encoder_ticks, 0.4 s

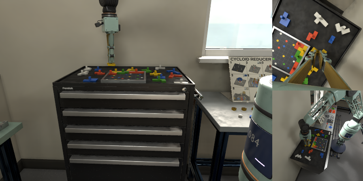R joints 46 49 79 0 51 -68, 665 -666 81, 1 0 -100, 37 -93 1, 11. Torso joints 217. Base. Camera 454 425 232, 5 -95 -31, -100 -5 0
2576,2608,2949,2049,2631,1271,11,217,0,0,2048

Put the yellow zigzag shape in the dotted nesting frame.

2554,2564,3048,2048,2583,1691,0,217,0,0,2048
